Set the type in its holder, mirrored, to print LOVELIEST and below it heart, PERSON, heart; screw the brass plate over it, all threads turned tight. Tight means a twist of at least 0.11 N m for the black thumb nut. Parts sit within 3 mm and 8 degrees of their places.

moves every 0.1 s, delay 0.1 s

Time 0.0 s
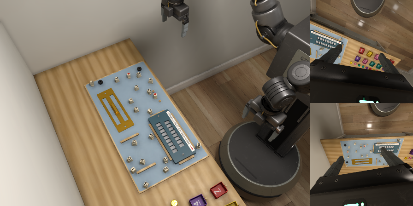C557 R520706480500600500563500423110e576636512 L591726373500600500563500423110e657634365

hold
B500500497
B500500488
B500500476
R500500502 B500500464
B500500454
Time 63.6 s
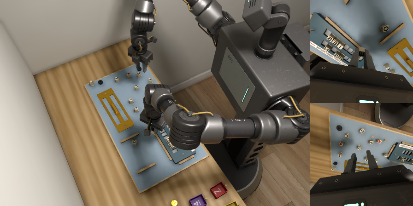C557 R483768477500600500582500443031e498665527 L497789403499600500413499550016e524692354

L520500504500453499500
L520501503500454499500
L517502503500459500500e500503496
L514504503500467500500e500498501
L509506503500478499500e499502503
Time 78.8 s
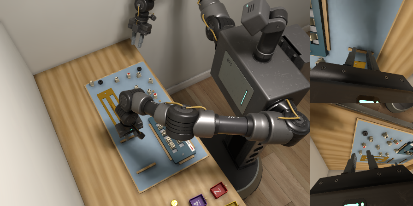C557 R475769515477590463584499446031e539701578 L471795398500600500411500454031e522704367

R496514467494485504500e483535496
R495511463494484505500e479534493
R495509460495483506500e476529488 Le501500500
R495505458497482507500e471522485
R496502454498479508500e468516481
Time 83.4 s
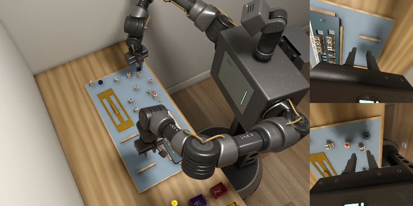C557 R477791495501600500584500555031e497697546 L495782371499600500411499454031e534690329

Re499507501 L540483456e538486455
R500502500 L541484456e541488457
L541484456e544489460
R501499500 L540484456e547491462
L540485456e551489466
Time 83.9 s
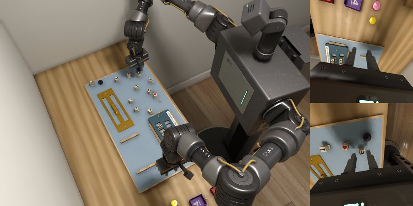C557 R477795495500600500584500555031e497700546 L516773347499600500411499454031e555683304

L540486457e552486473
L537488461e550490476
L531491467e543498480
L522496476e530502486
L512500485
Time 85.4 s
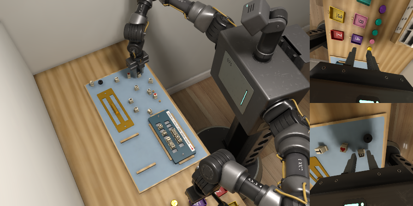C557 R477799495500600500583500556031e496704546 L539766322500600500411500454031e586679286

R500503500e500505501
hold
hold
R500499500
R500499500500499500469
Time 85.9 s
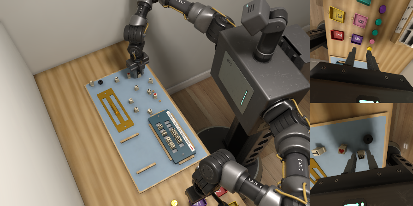C557 R477802495500600500583500556031e496706546 L539766322500600500411500454031e586679286

hold
hold
hold
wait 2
R500499500
R500492500
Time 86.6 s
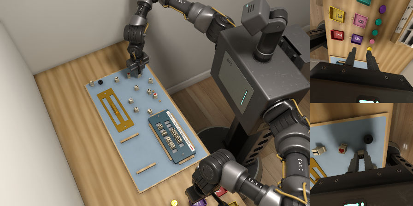C557 R477802495500600500583500556016e496706546 L539766322500600500411500454031e586679286

R500483500
R501476499
R502474497500498500500
R505481490501490500500
R509489482501480500500
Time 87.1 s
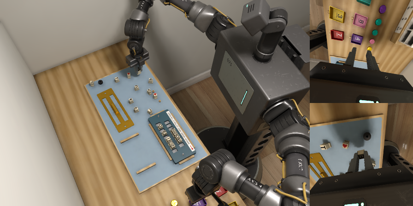C557 R478793494500600500582500557016e497702547 L539766322500600500411500454031e586679286

R514494471500469500500e487489477
R519497463500461500500e483489469
R522498457500455500500e480490460
R523498455500453500500e480492456
R523499455500453499500e482492452
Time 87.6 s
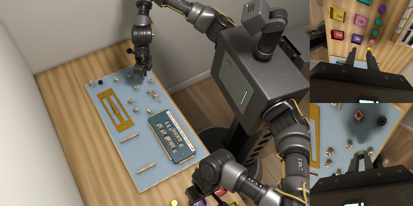C557 R486789478499600501534500594016e489696533 L539766322500600500411500454031e586679286

R523499456500452499500
R523499456500452499500
R523499455500452500500
R523500455499453500500
R523501455499453500500e497497445
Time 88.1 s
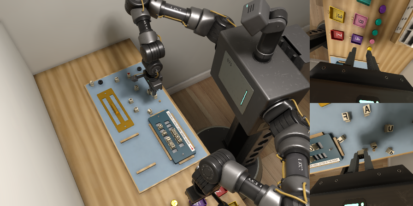C557 R498789453499600501447499585016e481693505 L539766322500600500411500454031e586679286

R523501456500453499500e501496444
R523501455500452499500e504498445
R523502455500452500500
R523502456500452500500
R521502460500457500500
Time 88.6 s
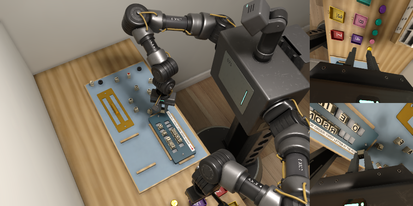C557 R510789429500600501401500511016e481693474 L539766322500600500411500454031e586679286

R517503467499463500500
R512504476499473500500 L500500501
R508504486500484500500
R503503494500493500500
hold
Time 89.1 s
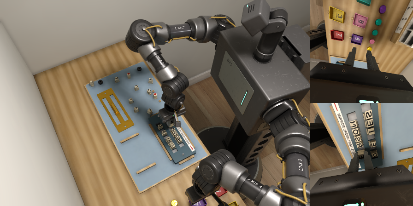C557 R518791413499600501411500454016e486694456 L539766322500600500411500454031e586679286

hold
hold
R500505501
R500510501500501499500
R500513501
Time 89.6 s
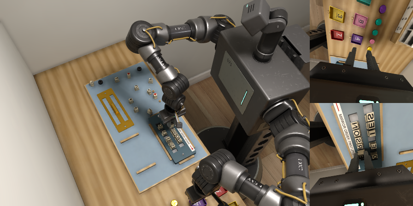C557 R518792413499600500412500452016e486695456 L539766322500600500411500454031e586679286

R500514501e499507498 L500500500
R500512501e500506497
R500508500
R500506500
R500505500
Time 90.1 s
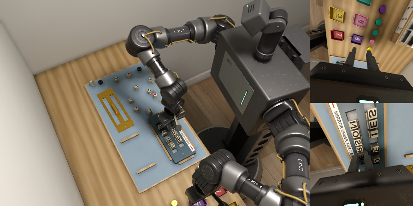C557 R518799413500600500412500453016e485700455 L539766322500600500411500454031e586679286

hold
hold
hold
R500500500
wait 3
R500500500500500500515
hold
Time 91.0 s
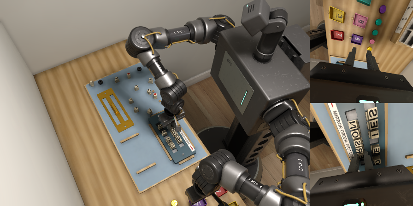C557 R518800413500600500412500453016e485701455 L539766322500600500411500454031e586680286

hold
hold
hold
R500496500
R500491501
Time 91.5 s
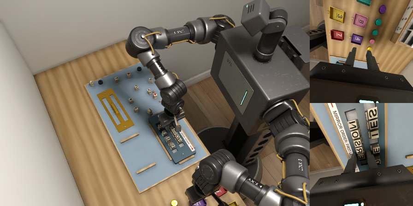C557 R518800413500600500412500453031e485701454 L539766322500600500411500454031e586680286

R500486502
R499484503500501500500
R495485510500508500500
R490489520500516500500
R483494534500525500500
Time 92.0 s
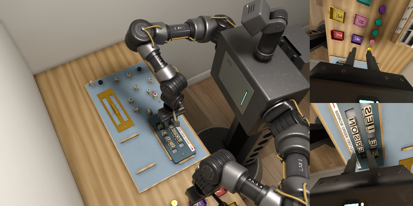C557 R516792416500600500408500460031e485695458 L539766321500600500411500454031e586679286

R477497545500534500500
R474500552500539500500e488499560
R472501556500542500500e493498565
R472502557500543500500
R472503556500543500500
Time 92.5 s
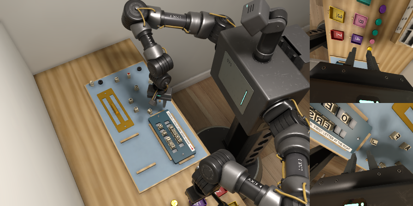C557 R503791442500600500404500527031e479694487 L539766322500600500411500454031e586680286

R475504551500539500500
R478505545501533500500
R483507533501525500500
R490508520501516500500
R495505510501508501500
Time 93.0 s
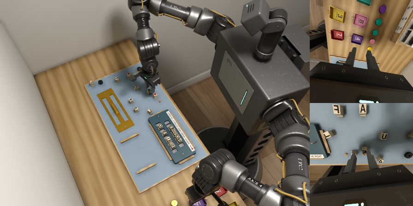C557 R492794466501600500437501578031e483699518 L539766322500600500411500454031e586680286

hold
R500500500
hold
hold
R500504500
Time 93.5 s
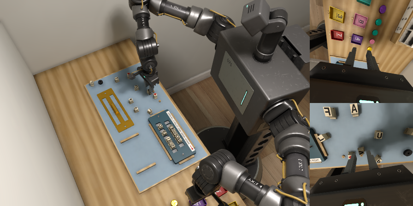C557 R492795467500600500441500580031e483700521 L539766322500600500411500454031e586680286

R500510500e498504498
R500513500
R500513499
R500510500
R500507500
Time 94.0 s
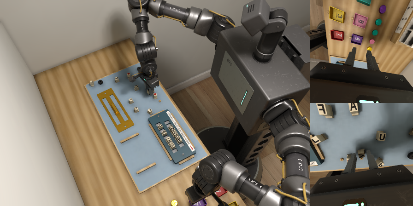C557 R491801467500600500440500580031e482703519 L539766322500600500411500454031e586679286

R501503500499500500500
hold
R500500500
hold
R500500500500500500469
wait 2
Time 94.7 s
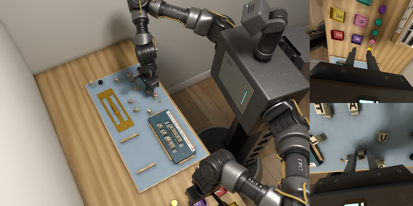C557 R491802467500600500440500580031e482704520 L539766322500600500411500454031e586679286

hold
hold
hold
R500499500
R500493500
R500484500
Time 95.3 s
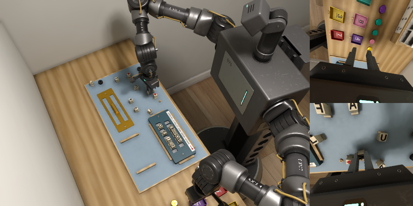C557 R492802467500600500440500580016e482704520 L539766322500600500411500454031e586679286

R501477499
R501474498501502500500
R503479490501509499500
R506486478500518499500e497485477
R510492464500531500500
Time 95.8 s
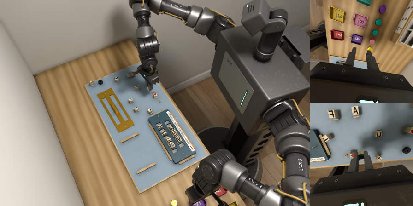C557 R492791465500600500445500584016e483697519 L539766322500600500411500454031e586679286

R514495452500541500500
R517498444500547500500
R518499440500551500500
R518500440500552500500e501499435
R518501441499552500500e506500438
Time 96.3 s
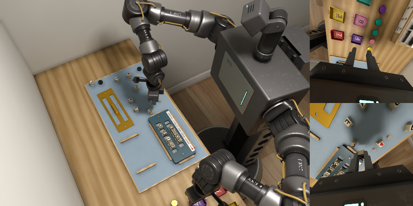C557 R499789439500600501518499598016e480693490 L539766322500600500411500454031e586679286

R517502445499548500500
R514503453499542500500
R510504465500532500500
R506505478500520500500
R503505490499510500500
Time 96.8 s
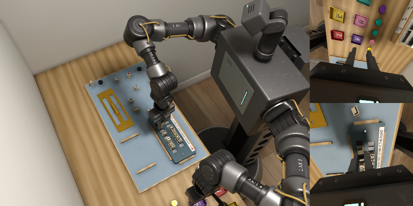C557 R507790414500600500581500559016e483696463 L539766321500600500411500454031e586679286

R501502498
hold
hold
R499505500
R499511500501500500500
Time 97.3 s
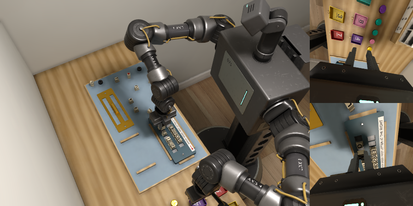C557 R508791410500600499588500548016e484697460 L539766322500600500411500454031e586679286

R500514500
R500513501
R500511500
R500509500
R500506500
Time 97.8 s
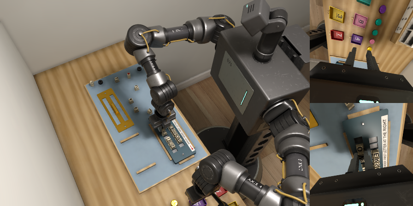C557 R507797410500600500588499548016e483702459 L539766322500600500411500454031e586679286

R500505500
hold
hold
hold
R500500501500500500515
hold
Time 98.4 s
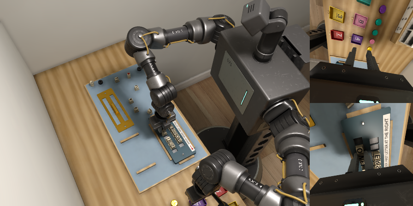C557 R507800410500600500588500548016e483704458 L539766322500600500411500454031e586679286

R500500500
hold
R500497500
R500491500
R500486501
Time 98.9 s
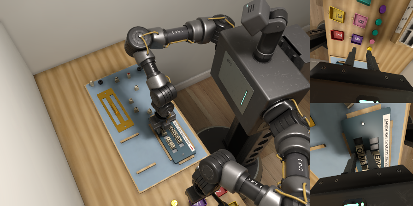C557 R507799410500600500588500548031e483704458 L539766322500600500411500454031e586679286

R500484502e502484503
R497485507500497500500
R492488515500493500500
R485493527500489500500
R478496539500484500500
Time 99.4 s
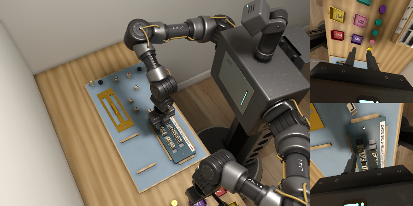C557 R506792413500600500585500552031e483697463 L539766321500600500411500454031e586680286

R475498547500481500500
R473499552500479500500
R472500552500478500500e497496558
R472500553500478500500
R473500552501478500500
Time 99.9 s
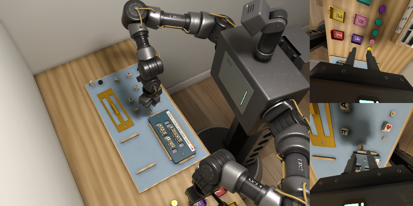C557 R493791438500600500562500579031e479695491 L539766322500600500411500454031e586680286

R472501553501478500500
R472502552500478500500e511501553
R472502553500478500500
R472502552500478501500
R472503553501478501500
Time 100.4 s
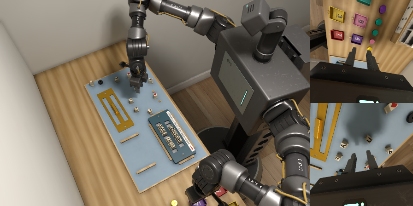C557 R478792466501600500526500597031e484696521 L539766322500600500411500454031e586680286

R474504549501479500500
R477504543500481500500e514503528
R482504534500485500500
R488505523500490501500
R493505512501494501500
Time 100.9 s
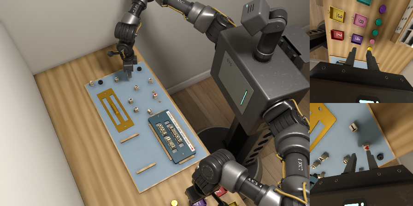C557 R465794491501600500490500600031e492699539 L539766322500600500411500454031e586679286

hold
hold
hold
hold
R500505500499501500500
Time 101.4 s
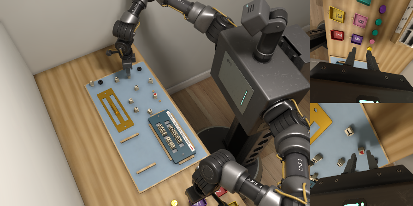C557 R464795494500600501485499599031e493700541 L539766322500600500411500454031e586679286

R500510500499502500500
R500514500500502500500
R500513500
R500510500e499511502
R500506500e500509503
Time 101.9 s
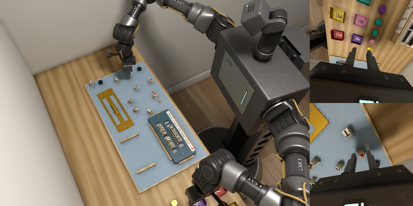C557 R464800494500600500487500599031e492703540 L539766322500600500411500454031e586679286

Re500504501
hold
hold
hold
R500500500500500500469
hold
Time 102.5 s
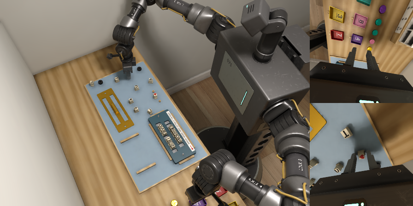C557 R464802494500600500487500599031e492705541 L539766322500600500411500454031e586680286

hold
hold
hold
hold
R500498500
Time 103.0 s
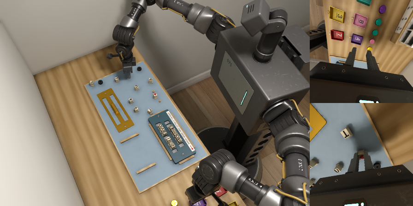C557 R464802494500600500487500599016e492705541 L539766322500600500411500454031e586680286

R500491500
R500483500
R501476499
R503474497500498499500
R508481489500491499500
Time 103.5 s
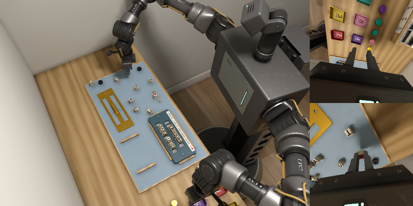C557 R464795494500600500487500599016e493702542 L539766322500600500411500454031e586680286

R514489479500484500500
R523494467500475500500
R531496456500467500500
R535497450500462500500e483489461
R537498448500460499500e483487454
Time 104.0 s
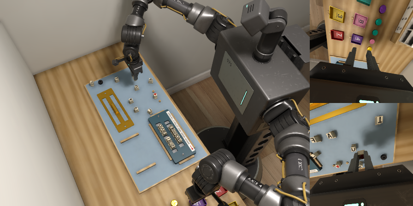C557 R473789480500600500452500588016e490697534 L539766322500600500411500454031e586680286

R537499447500459499500
R536500448500460500500
R537500447499460500500
R537500448499461499500
R537501448500461499500e497495434
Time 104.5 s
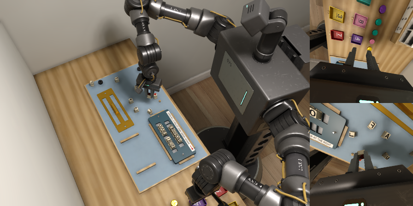C557 R494789449500600500403500524016e481693505 L539766322500600500411500454031e586680286

R536501448500460500500e502495432
R532502453500464500500e505499441
R528503460499470499500e508502451
R520504473499479499500
R512505484499487500500
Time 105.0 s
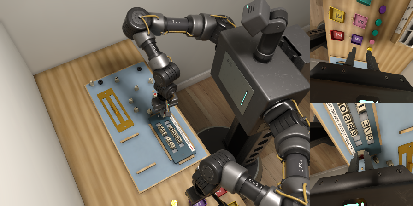C557 R511790424500600500408500460016e482692472 L539766321500600500411500454031e586680286

R505504493500494500500
R501501498500498500500
hold
hold
R500505500
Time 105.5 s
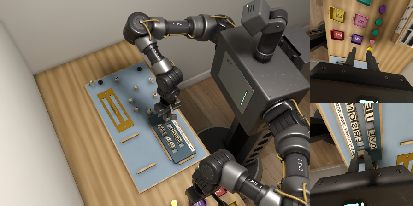C557 R513791421500600500412500452016e483693466 L539766322500600500411500454031e586679286

R500511500
R500514500
R500514500
R500512501
R500509501
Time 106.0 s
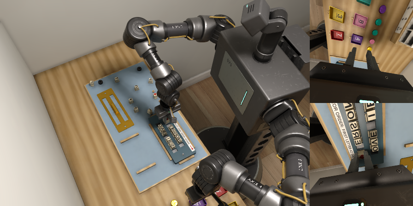C557 R513797421500600500412500452016e482698464 L539766322500600500411500454031e586679286

R500506500
R500505500
hold
hold
hold
hold
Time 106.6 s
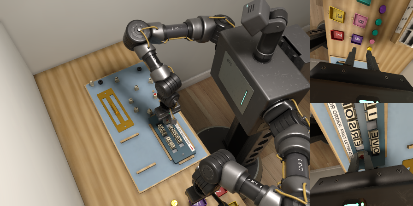C557 R513800421500600500412500453016e482701464 L539766322500600500411500454031e586679286

R500500500500500500515
hold
hold
hold
hold
R500494500
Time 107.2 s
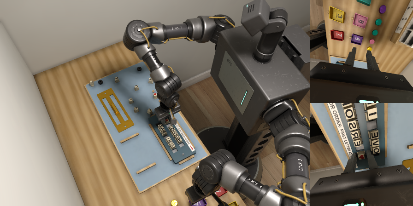C557 R513800421500600500412500453031e482701464 L539766322500600500411500454031e586680286

R500488500
R500485501
R500484504500501500500
R496486512500504500500
R493490522500506500500
